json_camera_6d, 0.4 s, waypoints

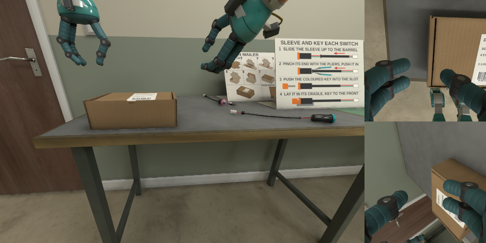R 67 -168 335, -46 24 85, 5 97 -24, 40, tips 0 -29 146, 12 28 147, -12 28 147. L -262 -175 367, -1 94 35, 100 -2 8, 34, tips 0 26 145, 12 -25 147, -12 -25 146. Base. Head -4 20. Camera 943, 0 -94 -34
{"right": {"position": [0.067, -0.168, 0.335], "rotation": [0.884, 0.073, 0.461, 0.047, 0.969, -0.243], "gripper": 0.040, "thumb": [0.000, -0.029, 0.146], "index": [0.012, 0.028, 0.147], "middle": [-0.012, 0.028, 0.147]}, "left": {"position": [-0.262, -0.175, 0.367], "rotation": [-0.082, -0.345, 0.935, 0.997, -0.022, 0.079], "gripper": 0.034, "thumb": [0.000, 0.026, 0.145], "index": [0.012, -0.025, 0.147], "middle": [-0.012, -0.025, 0.146]}, "base": [0.000, 0.000, 0.000], "head": [-0.068, 0.350]}

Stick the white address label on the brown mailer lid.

{"done": true}
